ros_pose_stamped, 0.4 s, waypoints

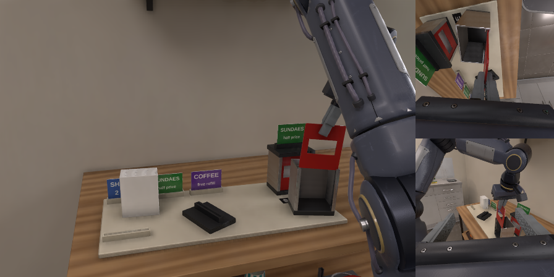R 348 -69 347, 22 97 -7, 97 -22 9, 110. L 485 167 238, 1 39 -92, -100 2 0, 2. Base. Camera -277 451 442, 96 -1 -28, -1 -100 1
right_pose: {position: {x: 0.3481, y: -0.0686, z: 0.3474}, orientation: {x: -0.550, y: -0.482, z: -0.553, w: 0.398}}
right_gripper: {position: 0.1100}
left_pose: {position: {x: 0.4852, y: 0.1675, z: 0.2381}, orientation: {x: -0.685, y: 0.701, z: 0.138, w: 0.145}}
left_gripper: {position: 0.0020}
base: {forward: 0.0000, left: 0.0000, turn_left: 0.000}

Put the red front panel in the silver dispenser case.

right_pose: {position: {x: 0.3481, y: -0.0687, z: 0.3473}, orientation: {x: -0.550, y: -0.482, z: -0.554, w: 0.398}}
left_pose: {position: {x: 0.4851, y: 0.1734, z: 0.1900}, orientation: {x: -0.688, y: 0.705, z: 0.118, w: 0.120}}
left_gripper: {position: 0.0001}
